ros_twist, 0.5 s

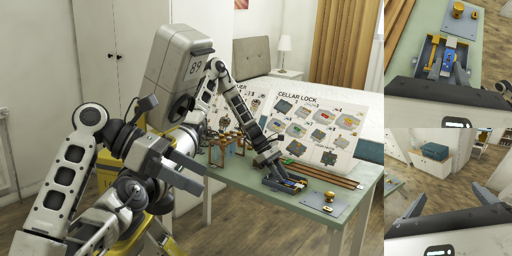R 252 -294 371, 90 13 -42, 24 -95 22, 110. L 371 409 32, 64 -26 -72, -37 -93 0, 31. Base. Camera 409 -784 652, -31 89 -34, 95 33 0

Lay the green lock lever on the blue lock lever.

right_twist: {linear: {x: 0.000, y: 0.000, z: 0.000}, angular: {x: 0.00, y: 0.00, z: 0.00}}
right_gripper: {position: 0.110}
left_twist: {linear: {x: 0.036, y: 0.042, z: 0.055}, angular: {x: -0.01, y: -0.06, z: 0.43}}
left_gripper: {position: 0.035}
cmd_vel: {linear: {x: 0.000, y: 0.000}, angular: {z: 0.000}}
